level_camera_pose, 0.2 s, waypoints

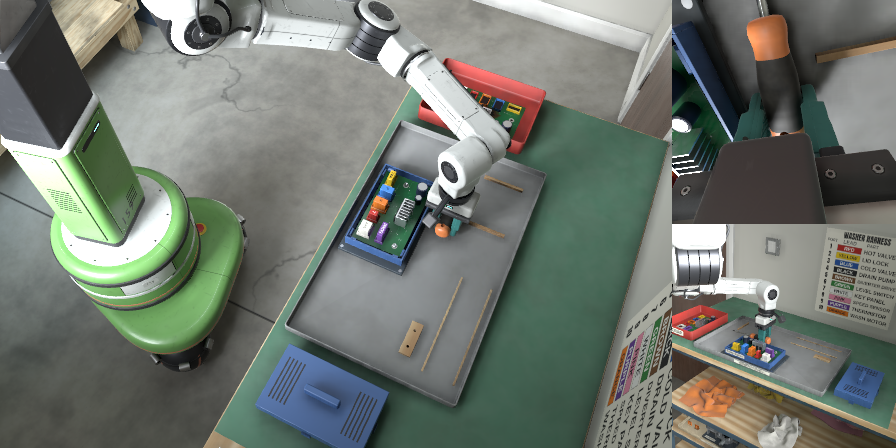R 229 1167 685, 0 100 0, 89 0 -46, 33. Base. Camera 1187, -1 86 51, 100 1 0
R557792421500600500589500454033 B500500500

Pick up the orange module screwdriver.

R557781421500600500589500454000
